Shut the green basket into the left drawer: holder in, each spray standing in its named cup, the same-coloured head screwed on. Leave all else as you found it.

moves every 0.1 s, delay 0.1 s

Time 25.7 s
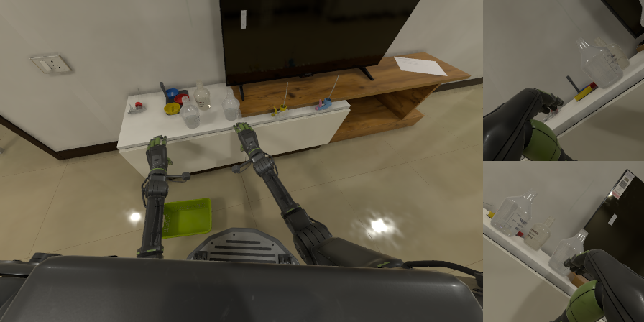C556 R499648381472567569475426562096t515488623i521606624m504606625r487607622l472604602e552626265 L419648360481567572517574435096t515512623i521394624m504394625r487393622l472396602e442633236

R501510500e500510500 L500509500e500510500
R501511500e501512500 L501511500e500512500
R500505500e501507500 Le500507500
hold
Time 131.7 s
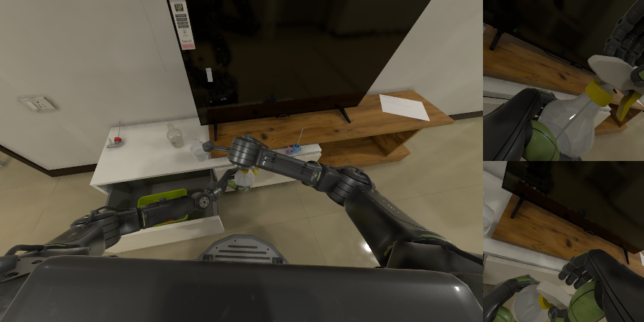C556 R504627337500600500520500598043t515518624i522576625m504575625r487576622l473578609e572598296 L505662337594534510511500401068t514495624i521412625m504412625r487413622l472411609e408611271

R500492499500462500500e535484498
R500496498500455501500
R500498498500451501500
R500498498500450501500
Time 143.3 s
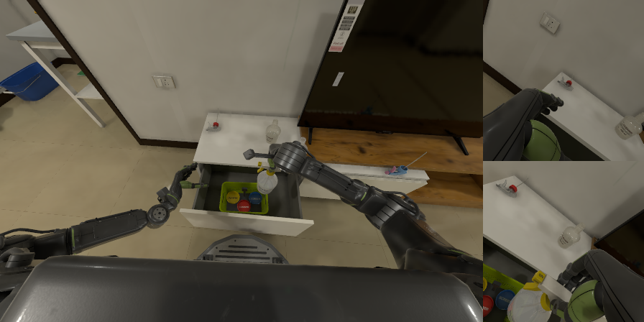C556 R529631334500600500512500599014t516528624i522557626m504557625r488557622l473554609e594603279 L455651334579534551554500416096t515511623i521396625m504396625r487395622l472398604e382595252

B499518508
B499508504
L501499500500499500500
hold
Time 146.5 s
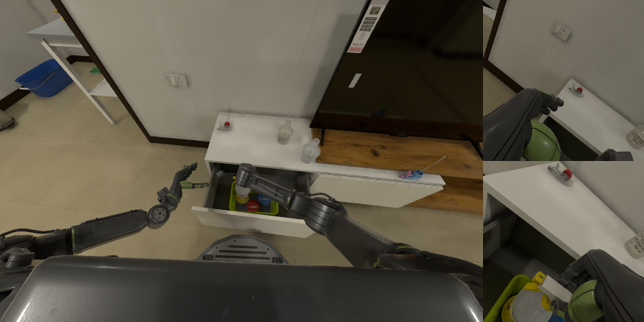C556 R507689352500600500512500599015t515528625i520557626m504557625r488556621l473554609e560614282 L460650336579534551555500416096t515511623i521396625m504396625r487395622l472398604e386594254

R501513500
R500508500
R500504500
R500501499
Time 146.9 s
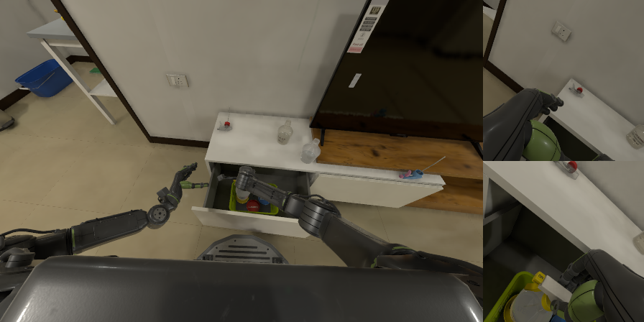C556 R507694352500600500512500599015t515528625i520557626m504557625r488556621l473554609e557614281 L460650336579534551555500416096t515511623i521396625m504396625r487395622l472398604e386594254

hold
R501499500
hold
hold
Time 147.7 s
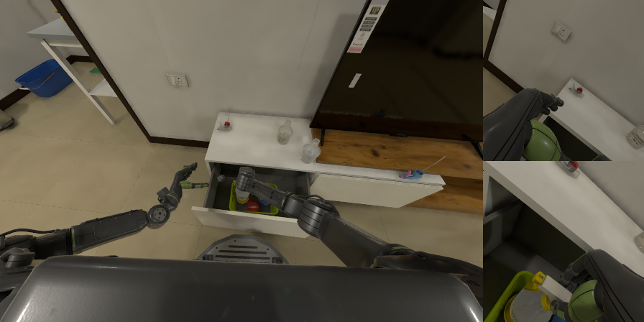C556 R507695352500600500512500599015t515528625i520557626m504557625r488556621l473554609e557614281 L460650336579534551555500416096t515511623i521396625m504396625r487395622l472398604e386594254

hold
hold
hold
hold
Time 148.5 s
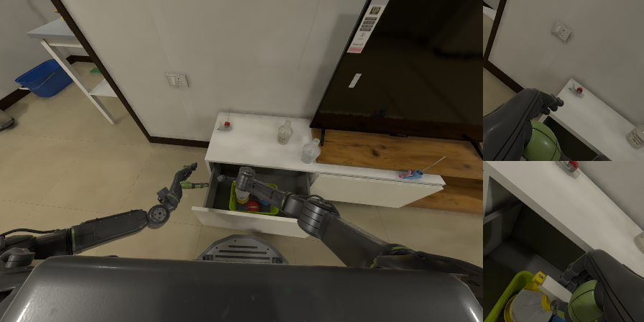C556 R507695352500600500512500599015t515528625i520557626m504557625r488556621l473554609e557614281 L460650336579534551555500416096t515511623i521396625m504396625r487395622l472398604e386594254

R500504499500499500500
R499507499
R500509499e494497504
R500510499e494496505
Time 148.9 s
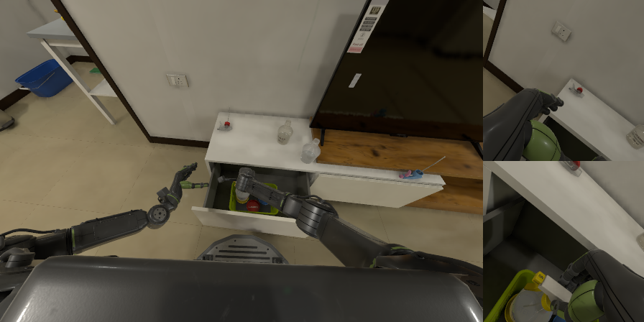C556 R507697352500600500511500599015t515528625i520557626m504557625r488556621l473554609e555615281 L460650336579534551555500416096t515511623i521396625m504396625r487395622l472398604e386594254

R500510500e491496504
R498510500e488497503
R497507500e488497502
R498506500500499500500e490497502
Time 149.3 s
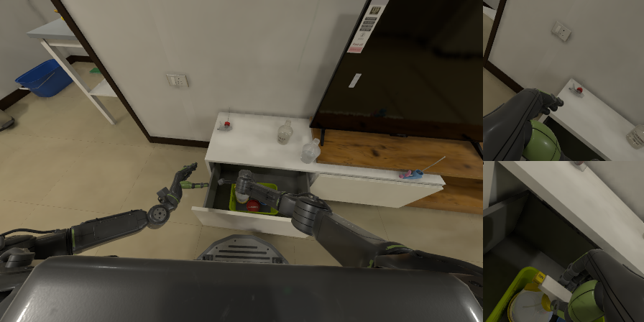C556 R506702352500600500511500599015t515528625i520557626m504557625r488556621l473554609e551613283 L460650336579534551555500416096t515511623i521396625m504396625r487395622l472398604e386594254

R499505500e492497502
R500505499e494498502
Re496499500
hold
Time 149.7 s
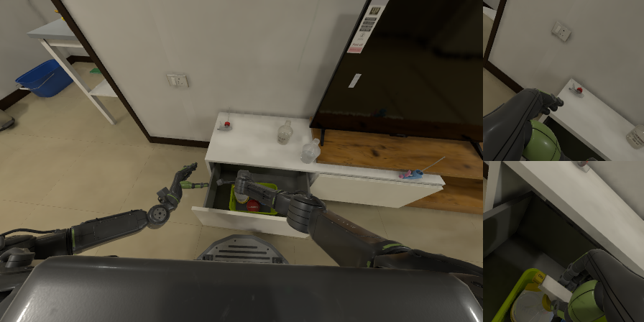C556 R504703352500600500510500599014t515528625i520557625m504557625r488556621l473554609e548611284 L460650336579534551555500416096t515511623i521396625m504396625r487395622l472398604e386594254

hold
hold
Rt498512497i500494498m500498499r500498499
Rt500499500i500499500m500499500r500499500
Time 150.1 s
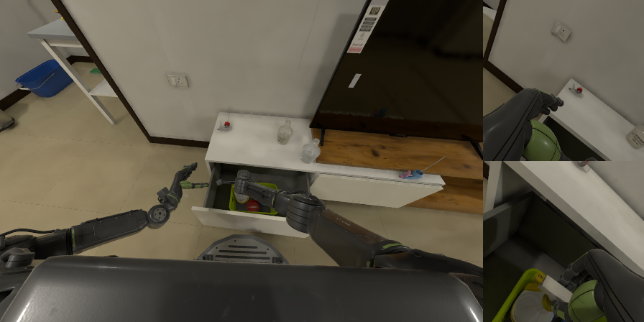C556 R504703353500600500510500599014t515528625i520557625m504557625r488556621l473554609e548611284 L460650336579534551555500416096t515511623i521396625m504396625r487395622l472398604e386594254

Rt500498500i500502500m500502500r500502500l500502500
Rt500496500i500504500m500505500r500505500l500505500
Rt500492500i500514500m500509500r500514501l500515500
Ri500515499m500513500r500514501l500514500
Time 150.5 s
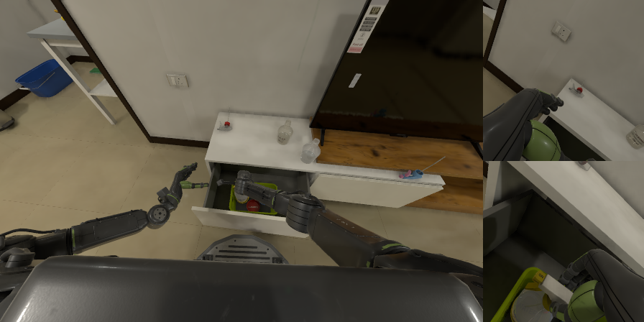C556 R505704352500600500510500599019t515525625i520559626m504559625r488557620l473556609e547611284 L460650336579534551555500416096t515511623i521396625m504396625r487395622l472398604e386594254

Rt500499500i500510500
Ri500503500l500508500
hold
Rt500502500
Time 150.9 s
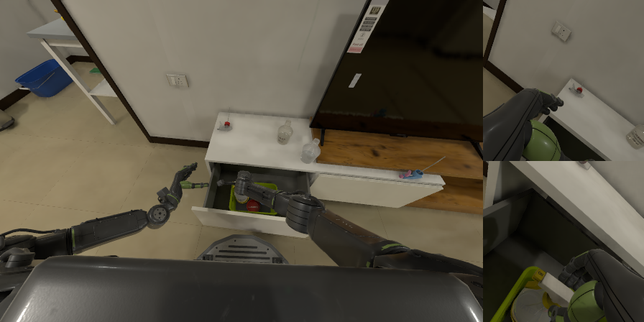C556 R505704352500600500511500599036t515521625i520572625m504571625r488571621l473572609e547611284 L460650336579534551555500416096t515511623i521396625m504396625r487395622l472398604e386594254

Ri501499500
R501498500
R500495500
R500491500
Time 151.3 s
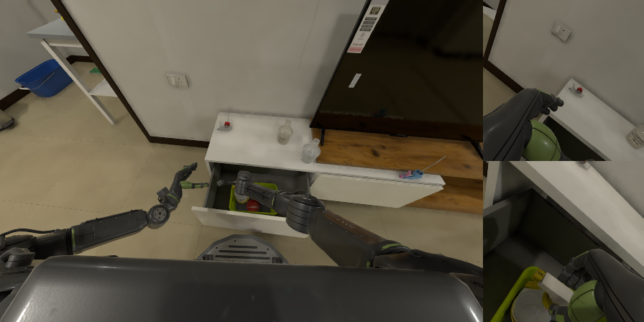C556 R505704352500600500511500599035t515522625i521571625m504571625r488571621l473574609e548612284 L460650336579534551555500416096t515511623i521396625m504396625r487395622l472398604e386594254

R500485500
R501478500
R501469500
R500461499
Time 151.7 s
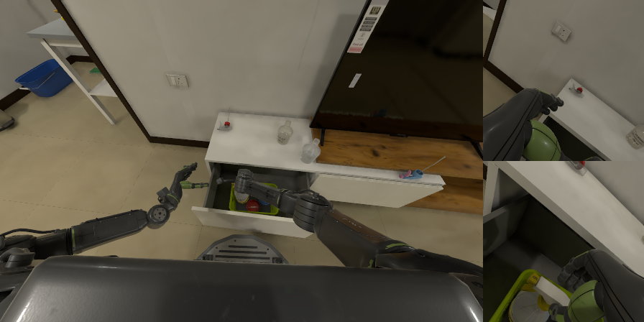C556 R505698352500600500511500599034t515522625i521571625m504571625r488571621l473574609e554612284 L460650336579534551555500416096t515511623i521396625m504396625r487395622l472398604e386594254

R501455499e527492509
R502450498e527489511
R504449495499497500500e527488509
R508450492499495500500e529488507
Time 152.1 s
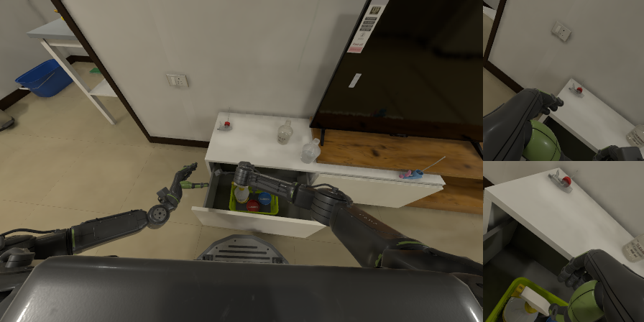C556 R505676351500600500510500599034t515522625i521571625m504571625r488571621l473574609e569608289 L460650336579534551555500416096t515511623i521396625m504396625r487395622l472398604e386594254

R512451489500493500500e531487505
R514452486500492500500e533485504
R515453484499491500500
R516453484499490500500
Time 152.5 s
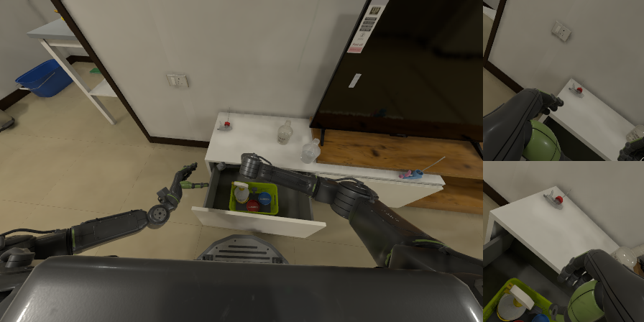C556 R510658347500600501501499600034t515522625i521571625m504571625r488571621l473574609e580603290 L460650336579534551555500416096t515511623i521396625m504396625r487395622l472398604e386594254

R516453484500490500500
R516453484500490500500
R516453484499490500500e526477503
R516453484499490500500e525474503
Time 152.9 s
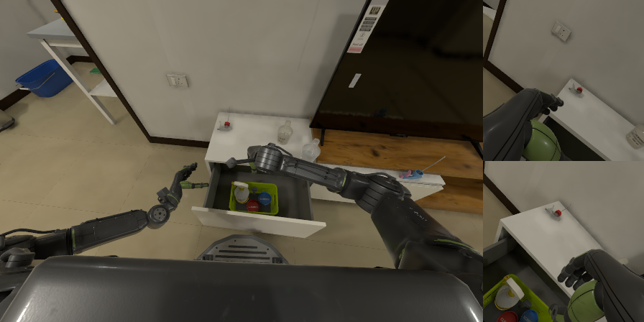C556 R516637340500600501487499599034t515522625i521571625m504571625r488571621l473574609e593596290 L460650336579534551555500416096t515511623i521396625m504396625r487395622l472398604e386594254

R515455485499491500500e522476502
R514459486499492500500e519479501
R511469489499494500500e514484500
R507478493500495500500
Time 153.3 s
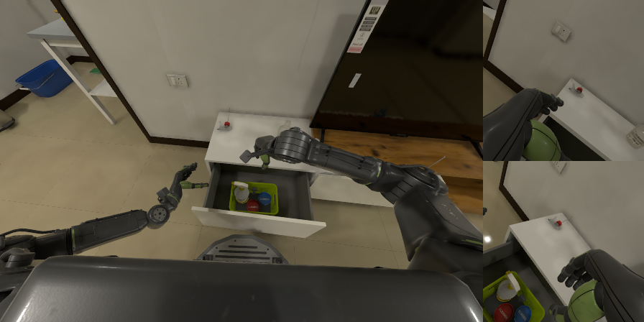C556 R523618333500600500474500596034t515522625i521571625m504571625r488571621l473574609e603586291 L460650336579534551555500416096t515511623i521396625m504396625r487395622l472398604e385594254

R504488496
hold
hold
R500499500
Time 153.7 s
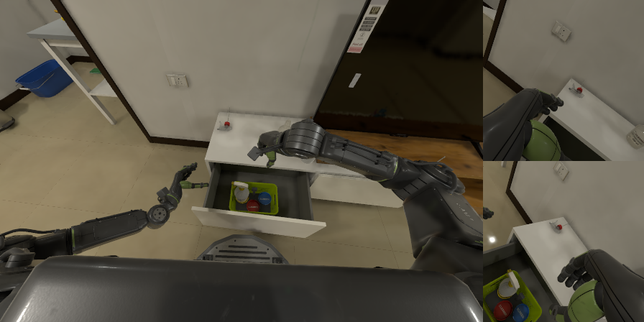C556 R525612331500600500469500595034t515522625i521571625m504571625r488571621l473574609e605583291 L460650336579534551555500416096t515511623i521396625m504396625r487395622l472398604e385594254

hold
B500498499
B501493498
B501486496
B502478494
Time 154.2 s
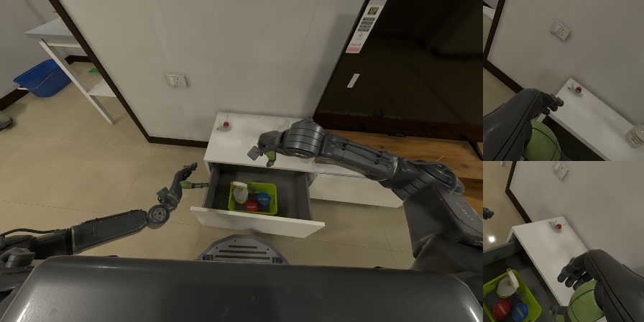C556 R526612331500600500469500595034t515522625i521571625m504571625r488571621l473574609e606583291 L461650336579534551555500416096t515511623i521396625m504396625r487395622l472398604e386594254

B502471492
B503464490
B503458487
B504453486
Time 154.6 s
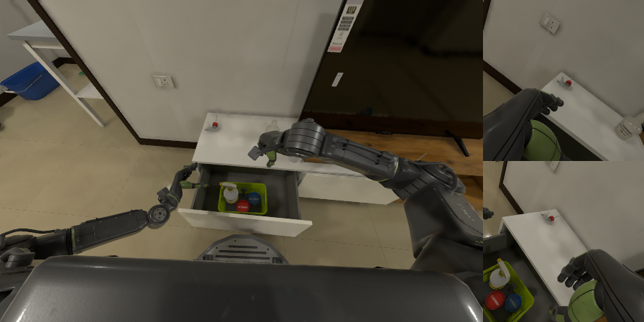C555 R526611331500600500470500595034t515522625i521571625m504571625r488571621l473574609e604582291 L461650336579534551554500416096t515511623i521396625m504396625r487395622l472398604e384594254

B504447485
B504442483
B504438482
B504435481
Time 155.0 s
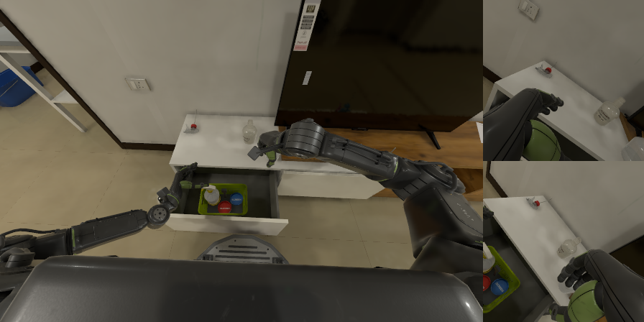C555 R530608331500600500469500595034t515522625i521571625m504571625r488571621l473574609e606578291 L465646336579534551555500416096t515511623i521396625m504396625r487395622l472398604e387590252

B505432480
B505431479
B505430479
B505429480
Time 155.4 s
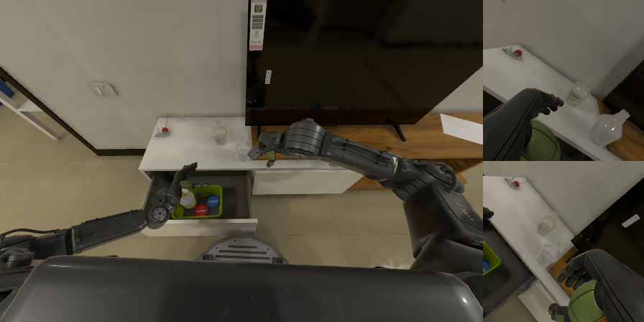C556 R525614328500600500468500595034t515522625i521571625m504571625r488571621l473574609e602585290 L460652332578534553556500417096t515511623i521396625m504396625r487395622l472398604e383597248

B505429480
B505430479
B505432480
B504436481
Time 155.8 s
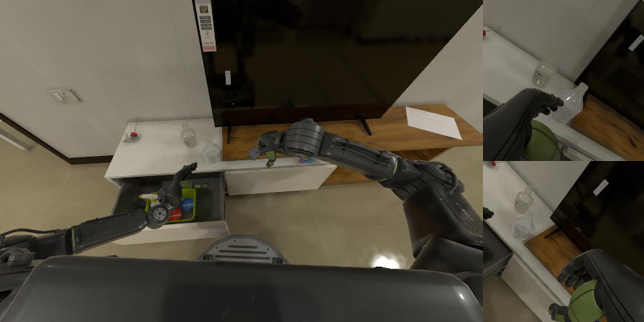C554 R527609333500600500468500595034t515522625i521571625m504571625r488571621l473574609e604580294 L462647337578535552556500417096t515511623i521396625m504396625r487395622l472398604e385592253

B504439482
B504443483
B504447485
B503454487
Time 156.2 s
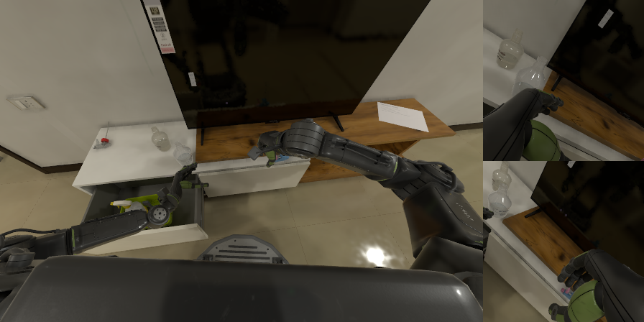C555 R528614331500600500472500596034t515522625i521571625m504571625r488571621l473574609e604585289 L463652338580535549552500415096t515511623i521396625m504396625r487395622l472398604e384597257

B503460488
B503466490
B503472492
B502480494
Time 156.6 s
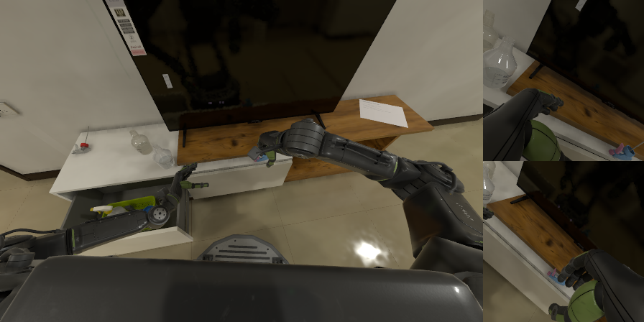C555 R518611331500600500469500595034t515522625i521571625m504571625r488571621l473574609e597581291 L453649336579535551555500416096t515511623i521396625m504396625r487395622l472398604e377593254

B501487496
hold
hold
hold
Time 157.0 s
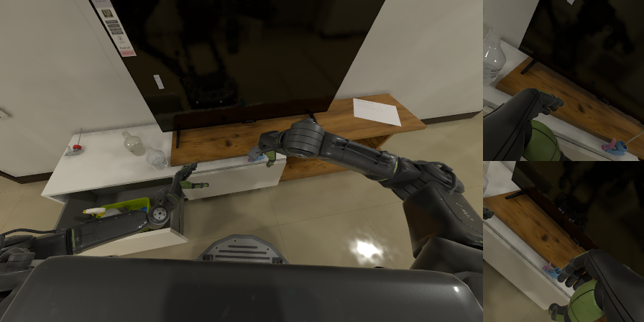C555 R520612330500600500469500595034t515522625i521571625m504571625r488571621l473574609e600583290 L455650335578535552555500417096t515511623i521396625m504396625r487395622l472398604e381595252

hold
hold
L503498500502501503500t500495501i500503501m500503500r500503500l500503502
L506498501504502507500t500484501i500512501m500512500r500512500l500510505
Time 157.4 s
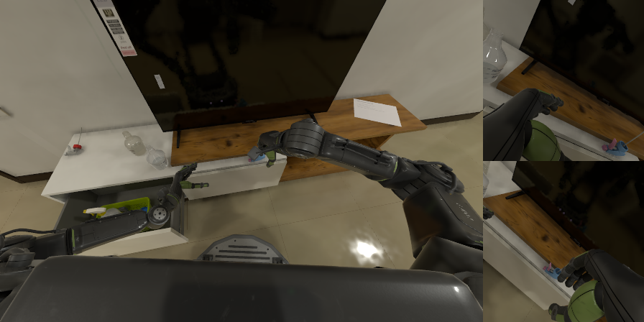C555 R521612330500600500469500595034t515522625i521571625m504571625r488571621l473574609e601583290 L456650335578535552555502416096t516510623i521396625m504396625r487396622l472399604e382595252

L511496501507504512500m500512500r500512500
L516495502511505517500t499487500i500510499m500512500r500512500l500509504
L520495502514506521500t499488500i500508499m500512500r500512500l500510502
L522495502515507524500t500486500i500510500m500512500r500512500l500511501
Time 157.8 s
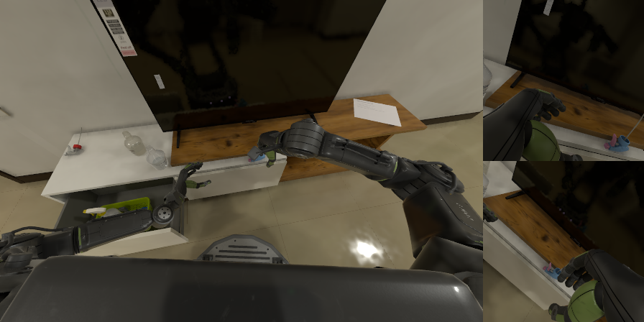C555 R521612330500600500469500595034t515522625i521571625m504571625r488571621l473574609e601583290 L461649336573544552547523415069t515494624i521409625m504410625r487410622l472409609e383597254

L523494502515508525500t500486500i500512500m500512500r500512500l500510500
L524494502515508525500t500490500i500512500m500512500r500512500
L524494502516508525500t500491500i500512500m500512500r500512500l500507499
L523494502516508526500t500502500i500502500m500501500r500505500l500505500
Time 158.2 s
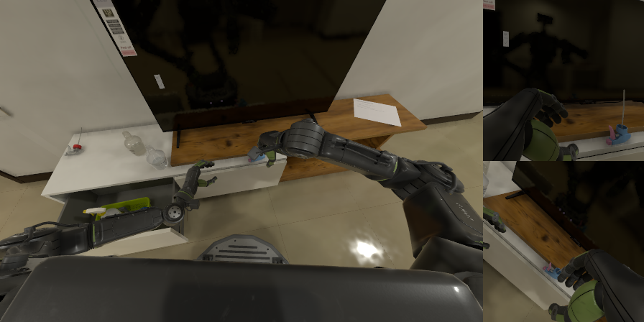C555 R521612330500600500469500595034t515522625i521571625m504571625r488571621l473574609e601583290 L470648337560557556522555420039t515479624i521424625m504426625r487425622l473421609e387601257

L523495502516508525500t501495499i500503500m500501500r500504500l500507500e509504513
L524494502516508525500t500497500i500505500m500504500r500502500l500504500e510504515
L524495502516508526500t501493499i500505499m500504499l500504500
L524496501515508525500t501486496i500509498m500506498
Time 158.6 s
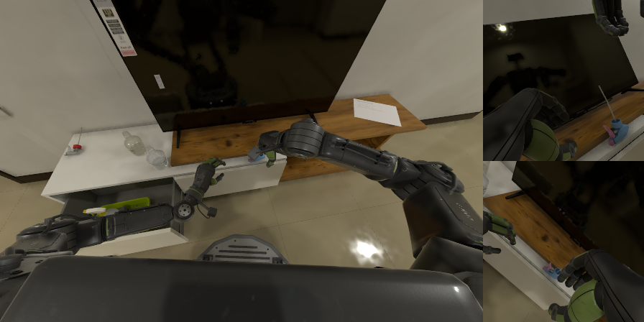C555 R521612330500600500469500595034t515522625i521571625m504571625r488571621l473574609e601583290 L480646338543563564488575435029t515474624i521430626m504430626r487431622l473429609e392603263

L524497501515508525500t500498500i500502500m500501500r500501500
L526498502516508525500t500494499i500504500m500502500
L527501502516508525500t499505502i500498501m500499501
L529502502516508526500t499506501
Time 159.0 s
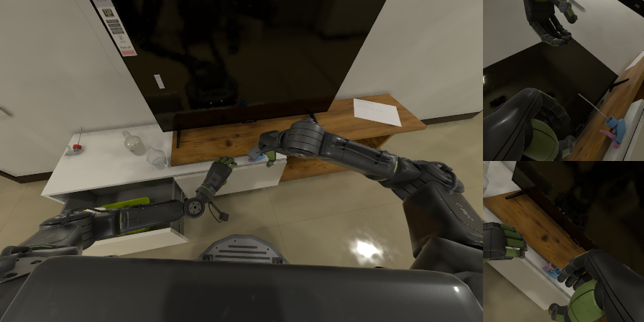C555 R520612330500600500469500595034t515522625i521571625m504571625r488571621l473574609e601583290 L490645340528560575452576456018t516467623i521435625m504433625r487432622l473430609e397605268

L530503502516508526500
L531504502516508525500
L530505503516508525500e523502520
L529505503515508525500
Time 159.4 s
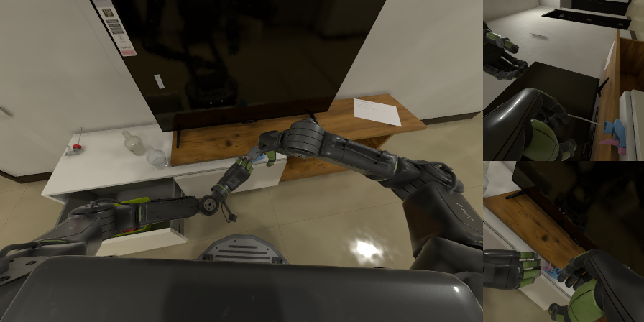C555 R520612330500600500469500595034t515522625i521571625m504571625r488571621l473574609e601583290 L503647341515550586421558480026t515474624i521433625m504432625r487432622l473430609e406608275

L530504503515508525500
L529505504515508525500
L525508509514507522500
L521512516512506519500
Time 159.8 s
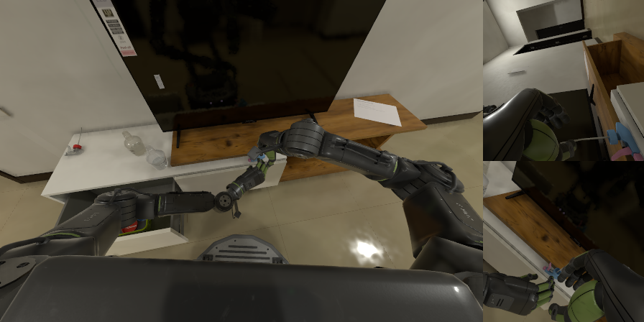C555 R520612330500600500469500595034t515522625i521571625m504571625r488571621l473574609e601583290 L516649344510534594404527500026t515474624i521433625m504432625r487432622l473430609e417608284

L515516526509505515500
L510519534507504511500
L506519535505503508500
L504518531503502506500
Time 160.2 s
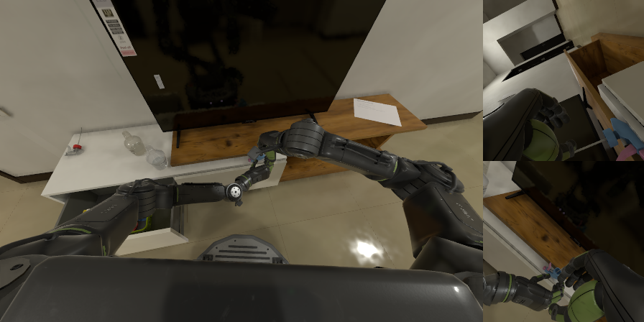C555 R520612330500600500469500595034t515522625i521571625m504571625r488571621l473574609e601583290 L522657358510523597401504510026t515474624i521433625m504432625r487432622l473430609e431607291

L502512523502501503500
L501507514501501502500
L500503506
hold
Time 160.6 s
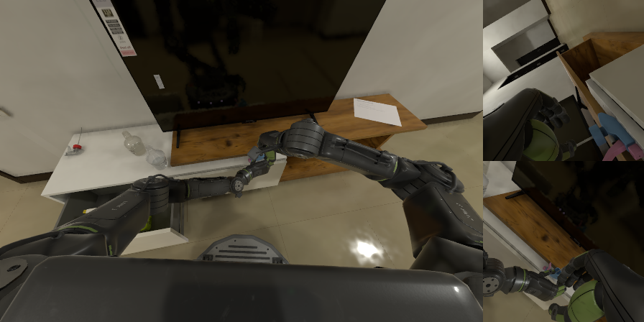C555 R520612330500600500469500595034t515522625i521571625m504571625r488571621l473574609e601583290 L523661365511521597401500511026t515474624i521433625m504432625r487432622l473430609e437607293

hold
hold
L499499502
L498500506
L498501510
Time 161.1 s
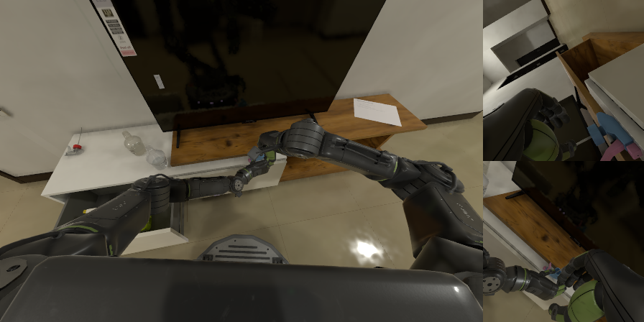C555 R520612330500600500469500595034t515522625i521571625m504571625r488571621l473574609e601583290 L522662367511521597401500511026t515474624i521433625m504432625r487432622l473430609e438606293

L498502513501500500500
L498502516e513493507
L499502516e515493508
L500502516
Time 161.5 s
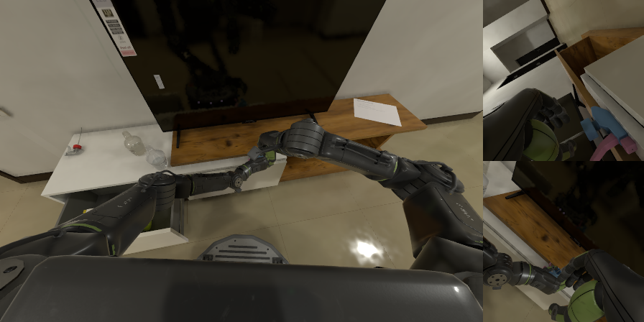C555 R520612330500600500469500595034t515522625i521571625m504571625r488571621l473574609e601583290 L522663373511520597401500511026t515474624i521433625m504432625r487432622l473430609e443604296

L501502512
L501500508
L500500504
L500499502
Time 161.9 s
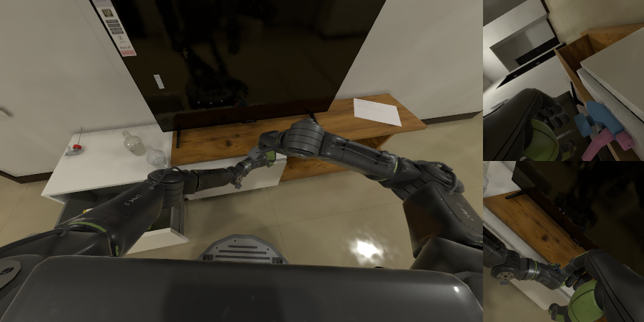C555 R520612330500600500469500595034t515522625i521571625m504571625r488571621l473574609e601583290 L522664377511521597401500511026t515474624i521433625m504432625r487432622l473430609e448603297

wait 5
L499499499
hold
hold
hold
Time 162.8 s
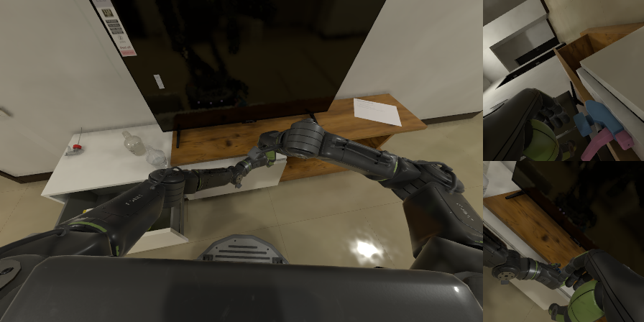C555 R520612330500600500469500595034t515522625i521571625m504571625r488571621l473574609e601583290 L522664377511521597401500511026t515474624i521433625m504432625r487432622l473430609e448603297

Rt500494500i500506500m500506500r500506500l500506500 Lt500496500i500504500m500505500r500505500l500505500
hold
Lt500496500i500505500m500505500r500505500l500505500
Lt500496500i500505500m500505500r500505500l500506500
Li500505500m500505500r500505500l500506500
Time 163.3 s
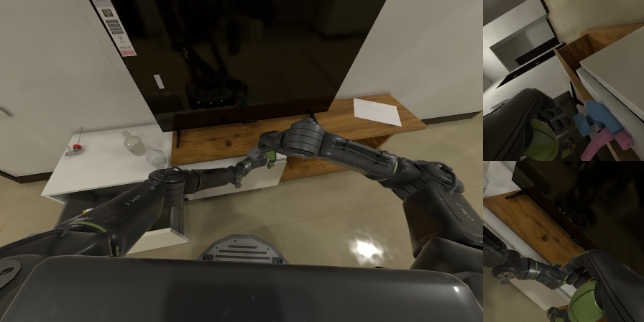C555 R520612330500600500469500595046t515517625i521577625m504577625r488577622l473580609e601583290 L522664377511521597401500511017t515470624i521437625m504438625r487438622l473436609e448603297

Lt500497500i500505500m500505500r500505500l500506500
Lt500497500i500505500m500505500r500506500l500506500
Lt500496500i500505500m500505500r500505500l500506500
Lt500496500i500505500m500505500r500506500
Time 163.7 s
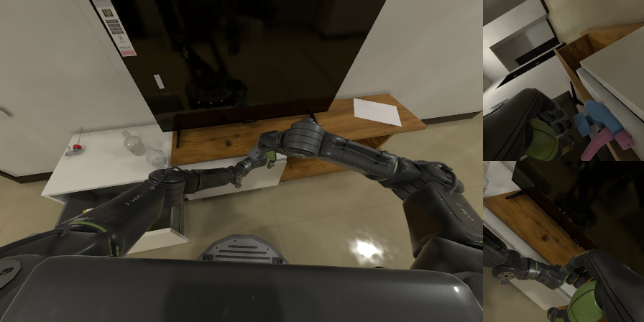C555 R520612330500600500469500595046t515516625i521577625m504577625r488577622l473580609e601583290 L522664377511521597401500511006t515465624i521444626m504445625r487445622l473444610e448603297

Lt500496500i500505500m500505500
Lt500496500
Lt500496501
L499498499t500499500r500504500l500503500
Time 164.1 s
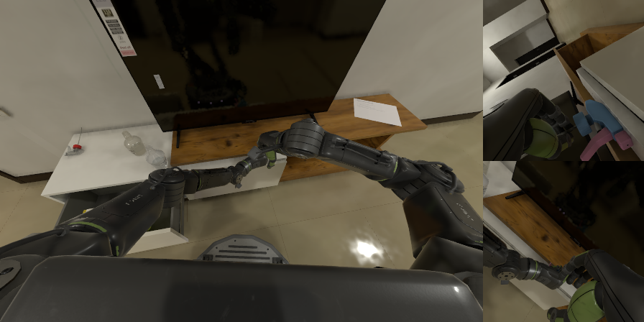C555 R520612330500600500469500595046t515516625i521577625m504577625r488577622l473580609e601583290 L522664377511521597401500511000t515462625i521448626m504449625r487449622l473447610e448603297

L499495498t501493497i499506498m500502499l500505500
L500491496t502485494i499510496m500504498
L501487492499500499500t502481492i499512495m500505497
L502483485498500496500l500502499
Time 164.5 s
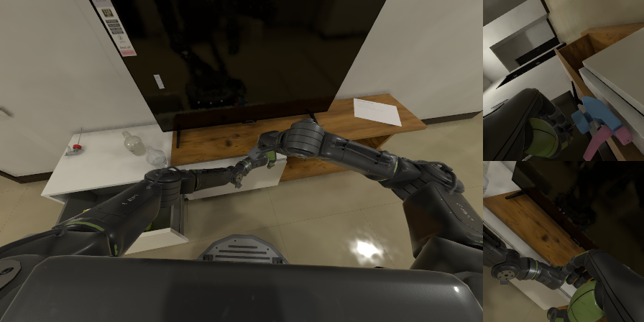C555 R520612330500600500469500595046t515516625i521577625m504577625r488577622l473580609e601583290 L522661376511521597401501511000t515459624i521450625m504452624r487453622l472451610e443603297

L504480476496500492500i499511495
L505478467493500487500l501501499e473504493
L505477460490500483500e473504491
L505478458489500480500
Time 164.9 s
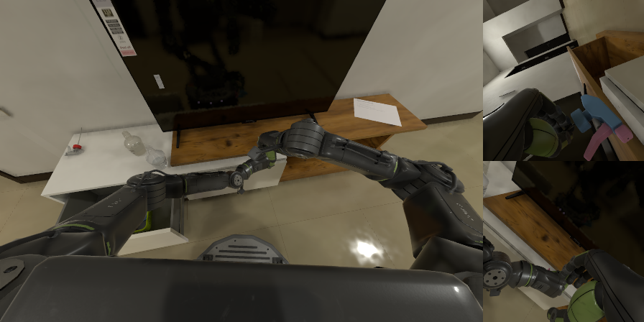C555 R520612330500600500469500595046t515516625i521577625m504577625r488577622l473580609e601583290 L525652362515529594402520510000t516459623i523450625m504453623r487453622l473451609e432605293

L504480461488500478500
L501483468487501477500
L497485478486501475500
L493488486486500474500e487502493
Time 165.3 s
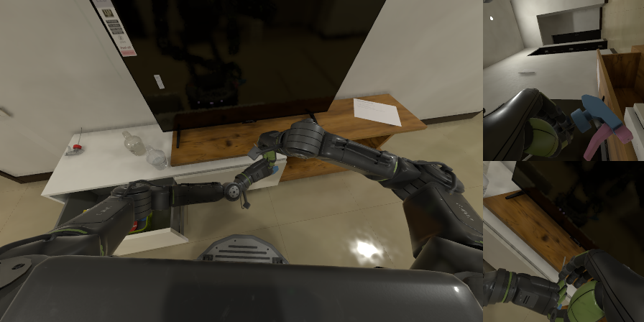C555 R520612330500600500469500595046t515516625i521577625m504577625r488577622l473580609e601583290 L526646348528540587415553503000t516458623i523450625m504453623r487453622l473451609e424608287

L490490492485500473500e490500496
L489491495484500473500e491499496
L489492496484500472500
R499499499500499500500 L489492496484500472500
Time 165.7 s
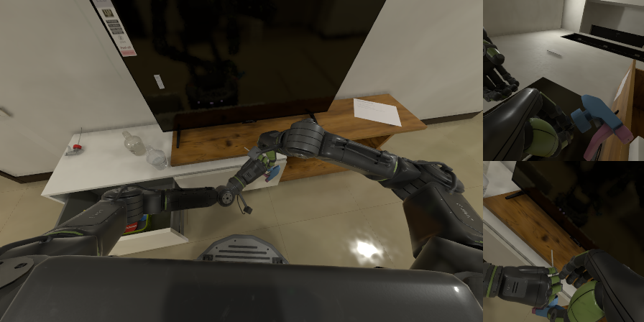C555 R520612330500600500469500595046t515516625i521577625m504577625r488577622l473580609e601583290 L522642346543544579439579489000t516459623i523450625m504453623r487453622l473451609e421608286

R498498500500497500500 L489492496484501472500
R497495501500492500500 L489492496484501472500
R494492501500485500500 L489493497484500473500e498503495
R492490502500479500500 L489493497484500473500e499503495
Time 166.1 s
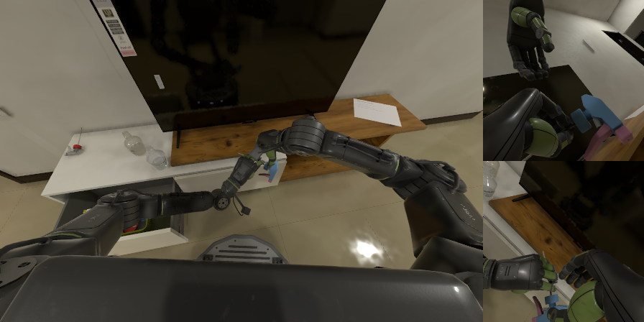C555 R519611330500600500461500592046t515516625i521577625m504577625r488577622l473580609e601582290 L518639343562539568476592469000t516459623i523450625m504453623r487453622l473451609e418610283

R489487503500473500500 L489493496484500472500i497511495l502501499e499505493
R488485504500470500500 L489493495484500472500e499506492
R488485504500469501500 L489493495484500472500e499506491
R487485503500469501500 L489493495484500473500l501500500e499506490
